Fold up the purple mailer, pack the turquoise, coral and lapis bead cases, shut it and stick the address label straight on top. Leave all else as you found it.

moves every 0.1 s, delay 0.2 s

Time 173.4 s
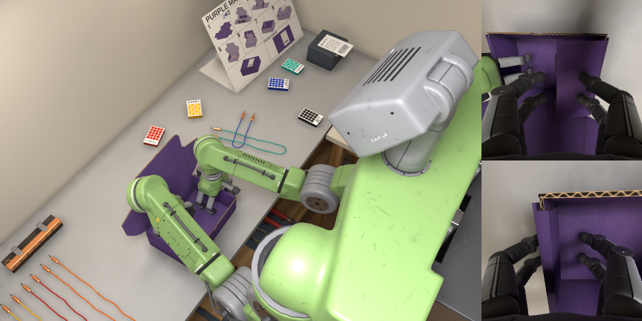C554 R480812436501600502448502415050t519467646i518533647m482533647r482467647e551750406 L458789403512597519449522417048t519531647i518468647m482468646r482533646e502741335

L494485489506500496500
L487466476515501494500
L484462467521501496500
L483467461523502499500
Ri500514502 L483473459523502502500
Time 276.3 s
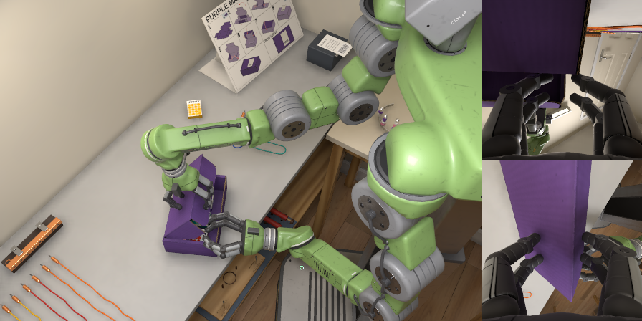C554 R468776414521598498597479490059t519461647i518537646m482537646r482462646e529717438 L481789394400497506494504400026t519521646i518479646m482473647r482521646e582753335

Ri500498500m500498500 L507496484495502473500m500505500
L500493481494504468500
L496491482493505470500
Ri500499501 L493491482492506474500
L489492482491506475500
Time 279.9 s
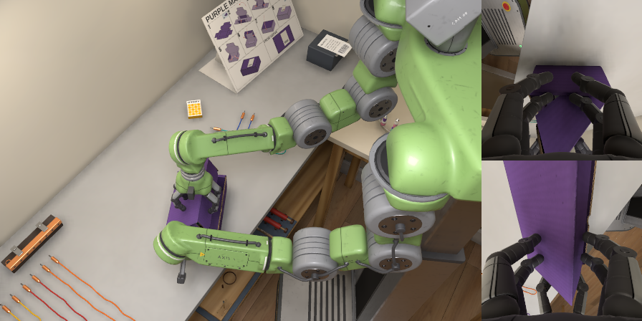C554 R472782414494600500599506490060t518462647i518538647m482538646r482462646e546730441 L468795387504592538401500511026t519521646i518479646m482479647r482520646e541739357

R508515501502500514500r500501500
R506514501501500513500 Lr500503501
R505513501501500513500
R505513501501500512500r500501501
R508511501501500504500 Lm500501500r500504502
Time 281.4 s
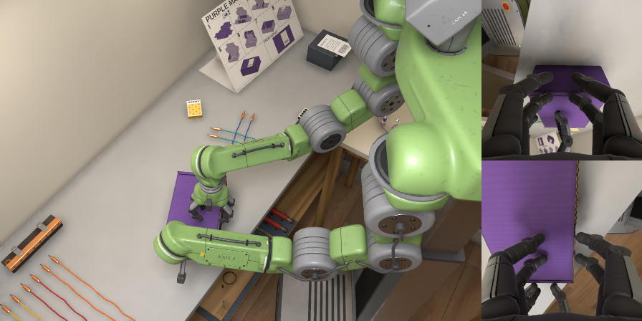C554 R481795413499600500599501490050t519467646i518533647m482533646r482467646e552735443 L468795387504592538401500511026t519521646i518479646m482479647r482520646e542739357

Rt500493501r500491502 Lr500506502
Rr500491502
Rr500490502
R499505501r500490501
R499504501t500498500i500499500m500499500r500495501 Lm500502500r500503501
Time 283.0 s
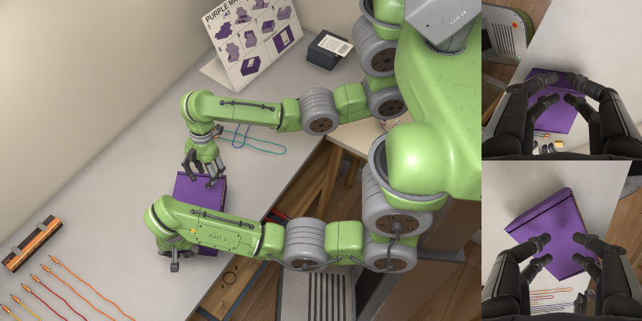C554 R472780442498597477577487438028t519478646i518522646m482523646r482478646e550728454 L460783381501599511400502492010t519513647i518487646m482489646r482512646e535731361

R499496559487533499500r500497501 L497494497494496500500m500497501r500502501
R500496560487532500500
R499496559488532500500t500499500
R500498542492523499500
R500499519496511500500
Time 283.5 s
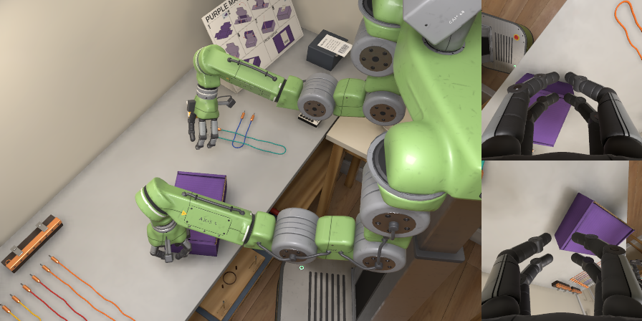C554 R470777472481590461531468411029t519478646i518522646m482523647r482478646e552727465 L457780379501600500401501485008t519512646i518488646m482488647r482512647e531728363

L500500499
R501499498501500500500
hold
hold
hold
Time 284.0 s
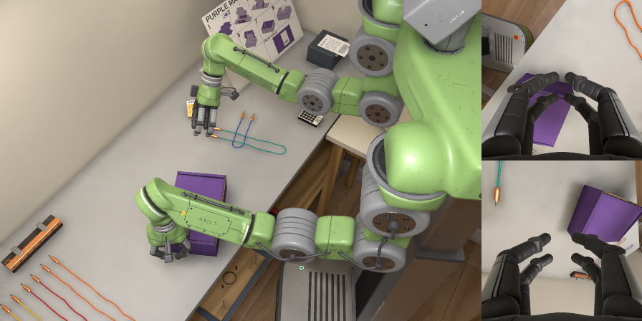C554 R470777477478589460522464409030t518477646i518522646m482523647r482477646e553726467 L457780379501600500401501485008t519512646i518488646m482488647r482512647e531728363

hold
R500499498
R500499498
hold
hold
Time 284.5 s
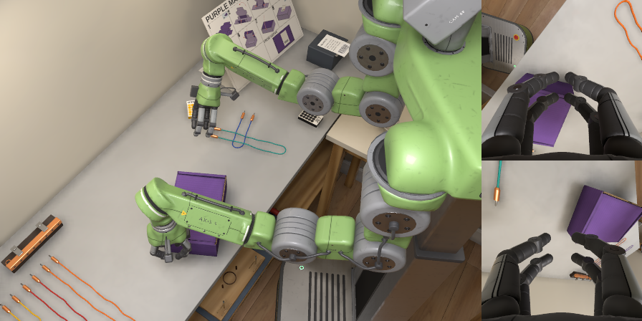C554 R470777477478589460522465409030t518477646i518522646m482523647r482477646e553726467 L457780379501600500401501485008t519512646i518488646m482488647r482512647e531728363

B500500498
B500500490
B500500475
Le499509500 B500500458
B500500445
Le499508500 B500500435
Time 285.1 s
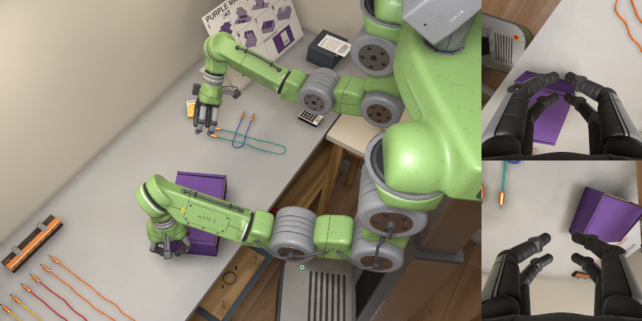C554 R473777482476589461518465408030t518477646i518522646m482523647r482477646e557726469 L456780385501600500401501489008t519512646i518488646m482488647r482512647e529729367

B500500428
B500500425
B500500427
B500500432
B500500441
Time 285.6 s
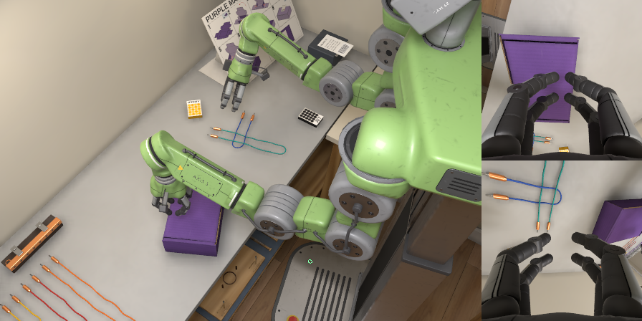C554 R496777509468589468496464407030t518477646i518522646m482523647r482477646e574726476 L456780419501600500401501514008t519512646i518488646m482488647r482512647e522730384

B500500453
B500500469
B500500485
hold
hold
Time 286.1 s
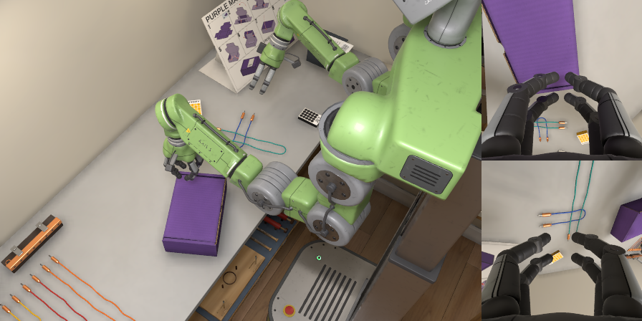C554 R516777524462589474480464409030t518477646i518522646m482523647r482477646e586726478 L461780442501600500405501530008t519512646i518488646m482488647r482512647e520730395

hold
hold
hold
R517499517496511503500
R532498534492523506500
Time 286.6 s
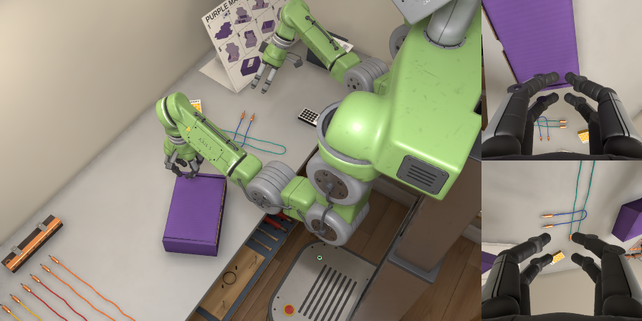C554 R516777524463589474480465409030t518477646i518522646m482523647r482477646e585726478 L461780442501600500405501530008t519512646i518488646m482488647r482512647e520730395

R541497542490529508500
R541497542490529509500
R542498541490528509500
R543499539490528508500
R545500536491527508500
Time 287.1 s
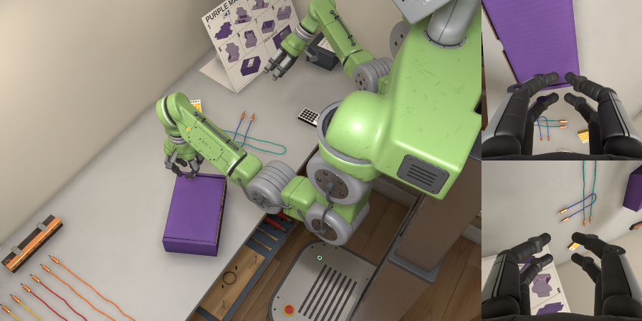C554 R532776542443580481451448430030t518477646i518523646m482523647r482477646e594727481 L461780442501600500405501530008t519512646i518488646m482488647r482512647e520730395

R548501532492526509500
R551500531493526510500
R552501529493526510500
R551501527493525509500
R548503524494523509500
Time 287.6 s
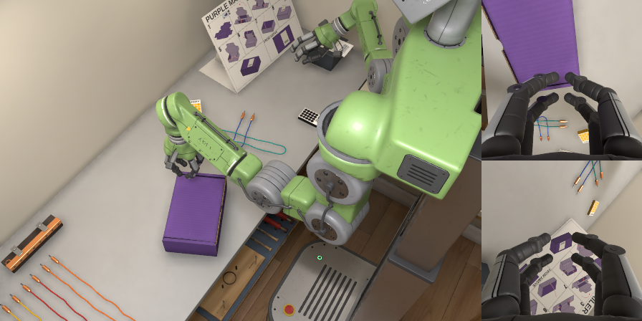C554 R555776561426567500437430467030t518477646i518523646m482523647r482477646e603728483 L461780442501600500405501530008t519512646i518488646m482488647r482512647e520730395

R547503521495521509500
R547505518495520509500
R547505515496520509500
R546505514497519509500
R545507512497518509500
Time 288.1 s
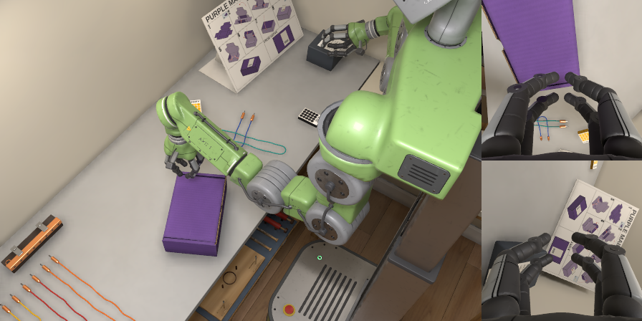C554 R580778573420555524443418500030t518477646i518523646m482523647r482477646e611730485 L461780442501600500405501530008t519512646i518488646m482488647r482512647e520730395

R544506512497517509500
R544506512497517509500
R541505511497516508500
R526503506498511505500
R510500502
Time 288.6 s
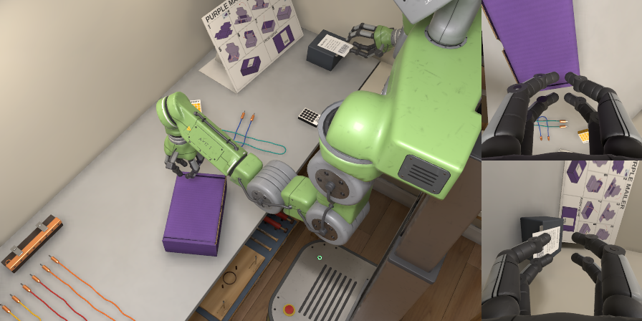C554 R603781581422544546461410520030t518477646i518523646m482523647r482477646e619732486 L461780442501600500405501530008t519512646i518488646m482488647r482512647e520730395

hold
hold
hold
hold
R498510500
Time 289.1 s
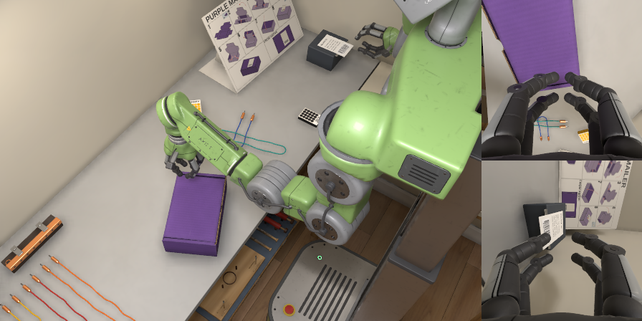C554 R608781582425542550465409524030t518477646i518523646m482523647r482477646e620732486 L461780442501600500405501530008t519512646i518488646m482488647r482512647e520730395

R496520501
R495526501
R496524502
R495522502500501499500
R494517502
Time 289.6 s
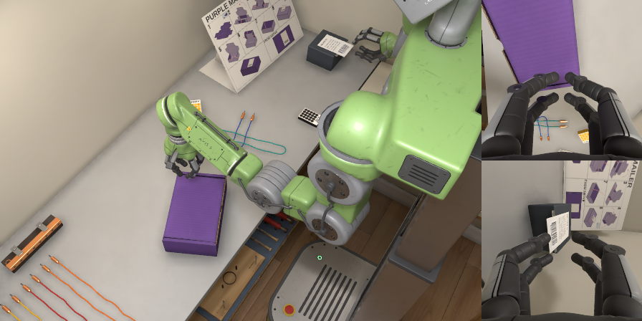C554 R606790583424542550465409523030t518477646i518523646m482523647r482477646e620735489 L461780442501600500405501530008t519512646i518488646m482488647r482512647e520730395

R491511504
R489506506
R489503507
R489501506
R493500503
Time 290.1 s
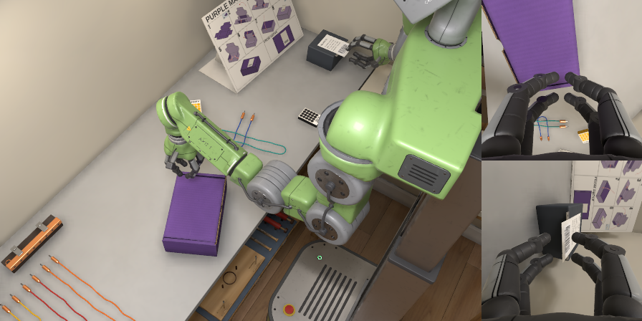C554 R602797586425543551465410524030t518477646i518523646m482523647r482477646e619736492 L461780442501600500405501530008t519512646i518488646m482488647r482512647e520730395

hold
hold
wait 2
Rt500502500i500498500m500497500r500502500
Rt500504500i500496500m500495500r500504500
Rt500504500i500496500m500494500r500504500
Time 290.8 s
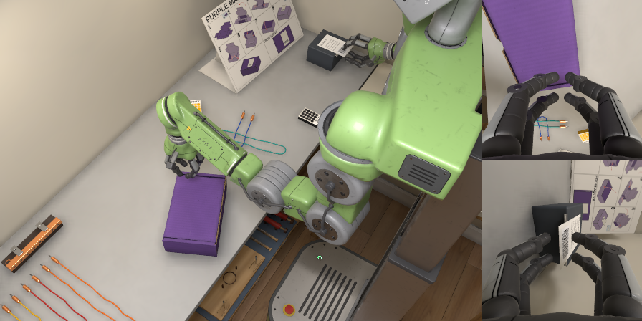C554 R599797588425543551465410524029t518477646i518522646m482522647r482478646e619736492 L461780442501600500405501530008t519512646i518488646m482488647r482512647e520730395

Rt500504500i500496500m500494500r500504500
Rt500504500i500495500m500494500r500505500
Rt500504500m500494500
Rt500504500i500495500m500494499r500505500
Rt500504500i500495500m500494499r500505500
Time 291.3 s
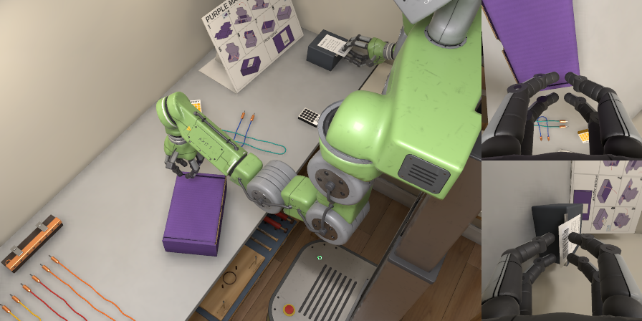C554 R599797588425543551465410524016t518484646i518516646m482514647r482484646e619736492 L461780442501600500405501530008t519512646i518488646m482488647r482512647e520730395

Rt500504500i500495500m500495500r500505500
Rt500504500i500495500m500496500r500505500
Rt500504500i500495500m500496500r500505500
Rt500504500i500495500m500499500r500505500
Rt500504500i500495500m500501500r500505500
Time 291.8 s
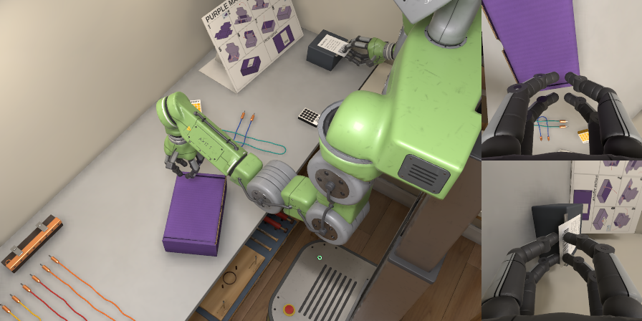C554 R599797588425543551465410524003t518490646i518509647m482507647r482491647e619736492 L461780442501600500405501530008t519512646i518488646m482488647r482512647e520730395

Rt500501500i500499499m500499499r500501499
Rt500503498i500494497m500492497r500505497
Rt500506497i500489494m500486494r500510495
Rt500508496i500486493m500485493r500513494
R500499499i500487494
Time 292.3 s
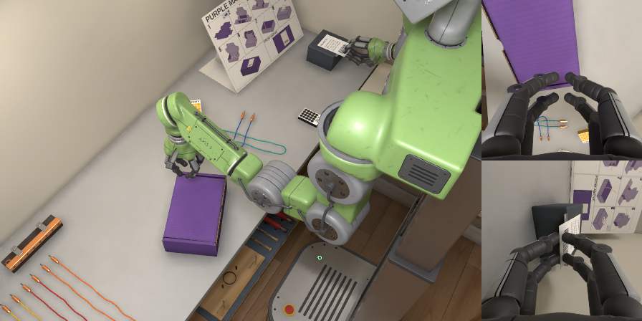C554 R599797588425543551465410524000t518492646i518507646m482507646r482493646e619736492 L461780442501600500405501530008t519512646i518488646m482488647r482512647e520730395

hold
Rm500487494
hold
hold
hold
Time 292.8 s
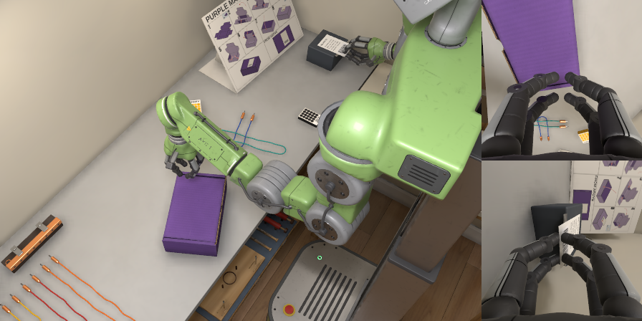C554 R599797588425543551465410524000t518493646i518506646m482506646r482493646e619736492 L461780442501600500405501530008t519512646i518488646m482488647r482512647e520730395

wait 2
R501497499
R502495498
R502492498
R503490497
R505486496e500494497 Le500501500
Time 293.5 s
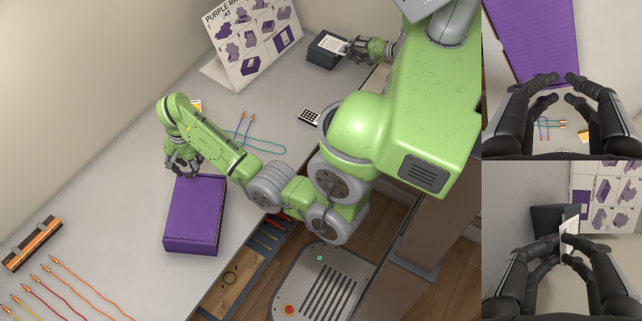C554 R599796588425543551465410524000t518493646i518506646m482506646r482493646e619736492 L461780442501600500405501530008t519512646i518488646m482488647r482512647e520730395

R506482495
R505477495
R506474495
R508468494
R504466492499499499500
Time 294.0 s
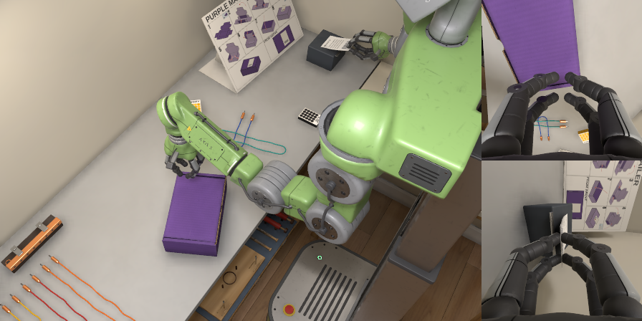C554 R602786586425543551464410524000t518493645i518505646m482506646r482494646e618733488 L461780442501600500405501530008t519512646i518488646m482488647r482512647e520731395

R483472485495497492500
R459482477489494484500
R445487473487493479500
R442488473487493478500
R442489473488493478500e478492488
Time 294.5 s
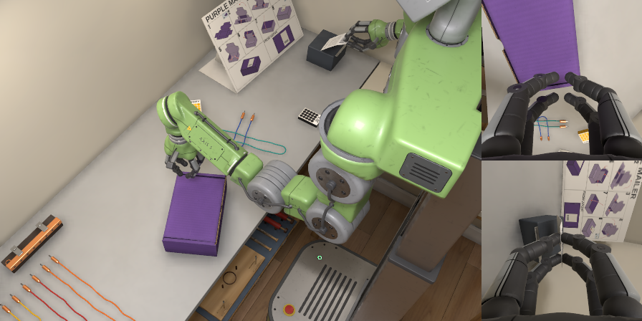C554 R590775577433563540446422532000t518493645i518505646m482506646r482494646e610729479 L461780442501600500405501530008t519512646i518488646m482488647r482512647e520731395

R443490473489493479500e481497494
R444492472490494481500e481500499
R444493472490494482500e481497504
R444495471491495483500e480499507 Le499499500
R444495470493496485500e478496508
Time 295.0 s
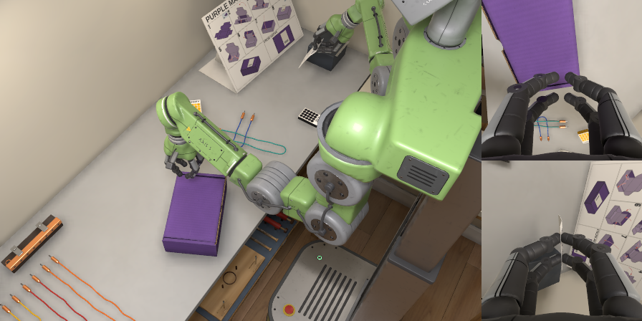C554 R561772563458589520419454537000t518493645i518505646m482506646r482494646e599726475 L461780442501600500405501530008t519512646i518488646m482488647r482512647e520731395

R445497468494497487500e477494506
R446498467495497489500e477492505
R448500464496498493500
R450501462497499496500
R454502458499500500500
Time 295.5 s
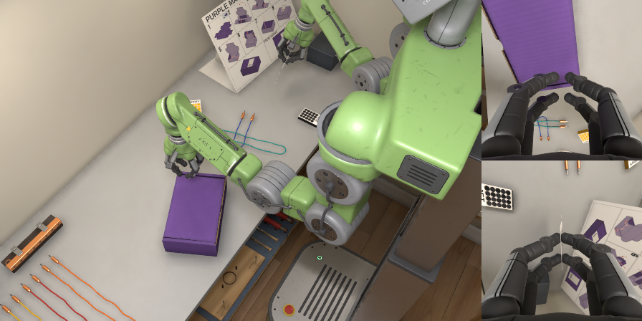C554 R534771547479597509410477536000t518493645i518505646m482506646r482494646e588724477 L461780442501600500405501531008t519512646i518488646m482488647r482512647e520730395

R457503455501501504500
R462504451503502510500
R466504448505503514500
R473505445507504518500
R478505442509505521500
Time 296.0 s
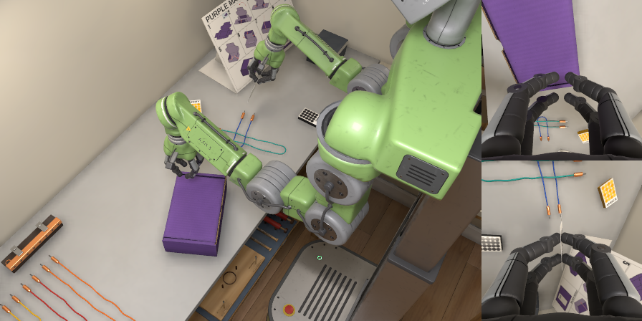C554 R512773523470595514413468537000t518493645i518505646m482506646r482494646e589726466 L460780442501600500405501530008t519512646i518488646m482488647r482512647e520730395

R483504440510506523500
R487503438512506524500
R492502438513505525500
R495502438514504526500
R496501438514504526500
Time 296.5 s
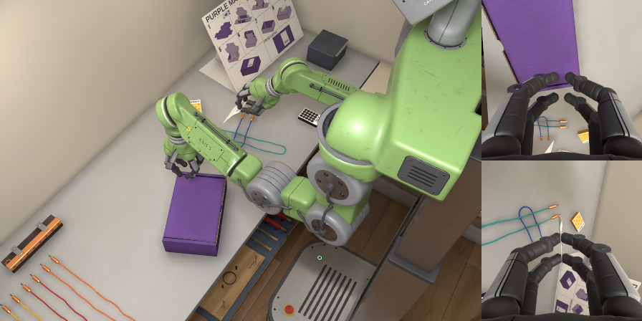C554 R502774493440572535437431535000t518493645i518505646m482506646r482494646e614734452 L461780442501600500405501530008t519512646i518488646m482488647r482512647e520730395

R497500441514503524500
R498498461509502516500
R499498483
R500499497500500502500
R501500500
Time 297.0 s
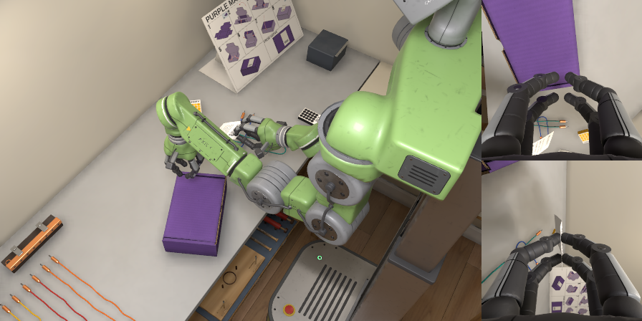C554 R500773471424543549464410523000t518493645i518505646m482506646r482494646e622740460 L461780442501600500405501530008t519512646i518488646m482488647r482512647e520730395

hold
B500500501
B500500508
B500500521
B500500538
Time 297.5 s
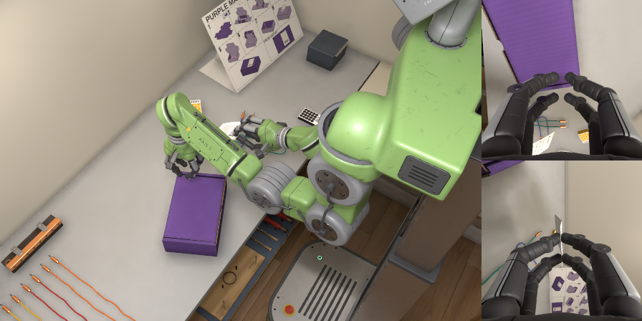C554 R500773471423542548464409523000t518493645i518505646m482506646r482494646e622740460 L460780441501600500405501530008t519512646i518488646m482488647r482512647e520730395

B500500552
B500500563
B500500571
B500500575
B500500575
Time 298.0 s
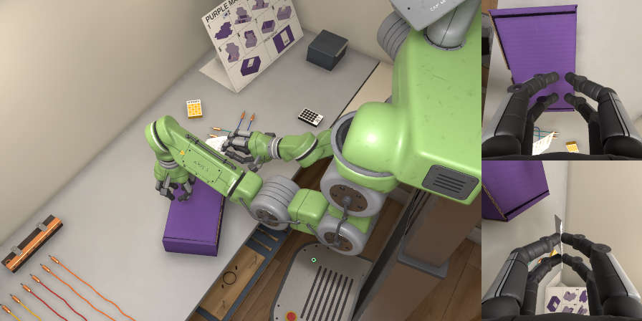C554 R488773452415542532461409515000t518493645i518505646m482506646r482494646e611740465 L455780416501600500401501511008t519512646i518488646m482488647r482512647e523730381

B500500571
Ri500490496m500487494 B500500564
B500500554
B500500540
B500500525
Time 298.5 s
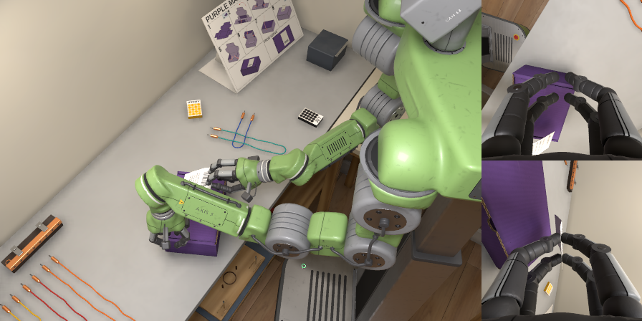C554 R480773425410542511458409506000t518493645i518505646m482506646r482494646e595740467 L456780382501600500401501487008t519512646i518488646m482488647r482512647e530730365

hold
hold
hold
hold
hold
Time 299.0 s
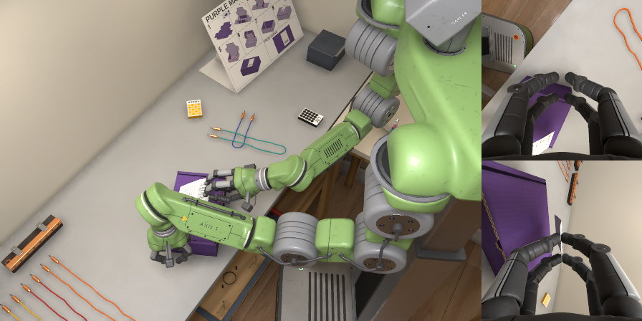C554 R479773421410542507458409504000t518493645i518505646m482506646r482494646e593740467 L457780376501600500401501483008t519512646i518488646m482488647r482512647e532730362

R494509499500501500500 L500500515500503500500
R489518499500502500500 L500501531500506500500
R491522499 L499501540500507500500
R497520500 L499501540500507501500
R502516500 L499500540500508501500
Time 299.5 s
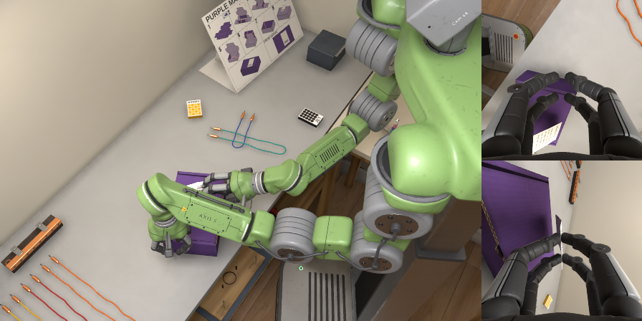C554 R475779420410542509458409504000t518493645i518505646m482506646r482494646e590742464 L457781386501600500401501489008t519512646i518488646m482488647r482512647e530730366

R505513500 L500500540500508501500
R507511499 L500501540501507500500
R507511499 L500503539501507500500
R506512499 L502505537501507500500
R505512499 L506509534501506501500
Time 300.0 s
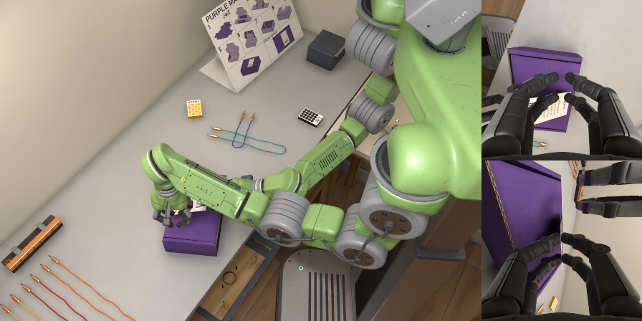C554 R477786420410542509458409505000t518493645i518505646m482506646r482494646e590744465 L456782407501600500400501503008t519512646i518488646m482488647r482512647e525727375

R505510499 L511514531500504501500
R505507499 L513518528500503501500
R503504499 L510519517
L505518506501501500500
L501516500
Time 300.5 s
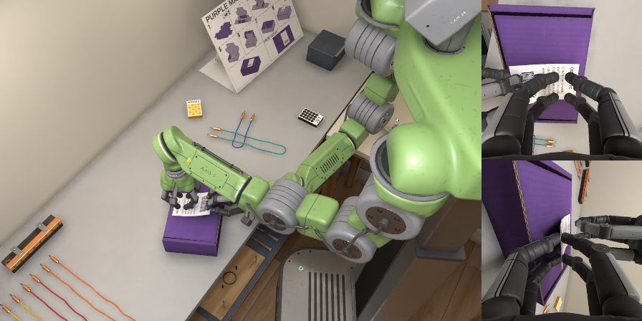C554 R479791420410542509458409505000t518493645i518505646m482506646r482494646e590745465 L460789422500600499400500510008t519512646i518488646m482488647r482512647e526729382

L500513498
L501511499
L502511499
hold
L503510498i500499501r500503501
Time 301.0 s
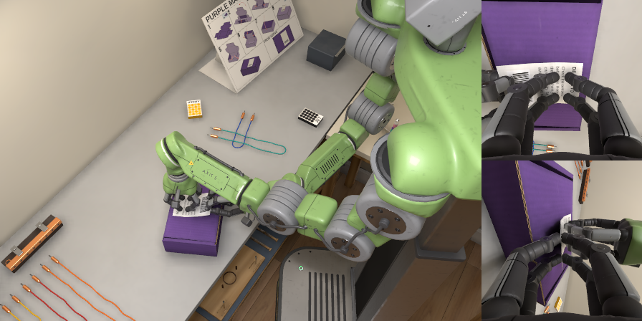C554 R479791420410542509458409505000t518493645i518505646m482505646r482494646e590745465 L460794422499600500401499510006t519511646i518489646m482489646r482510646e526730382

R501500500 Lt500502501m500498501
Lr500504501
Rt500505498i500492496m500490496r500508497 Lt499504502i500498501r500505502
Rt500502499i500497499m500497499r500503499 Li500497502m500497502
Rt500499500i500501500m500501500r500499500 Lt499505503r500506503
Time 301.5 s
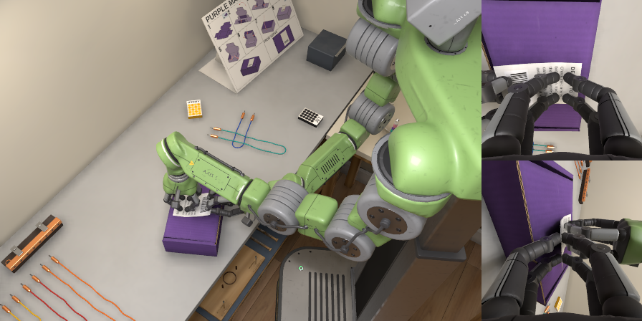C554 R479791420410542509458409505000t518493645i518505646m482506646r482494646e590745465 L460794422499600500401499510004t519509645i518489646m482489646r482509645e526730382

Rt500499500m500501500r500499500 Lr500507503
Rt500498500i500502500m500502500r500498500 Lt500506503m500496502r500507503
Rt500497500i500503500m500502500r500497500 Li500496501r500508503
Rt500493500i500507500m500507500r500492500 Lt500507503
Rt500488500i500511500m500511500r500486500 Li500495501m500495501r500509503
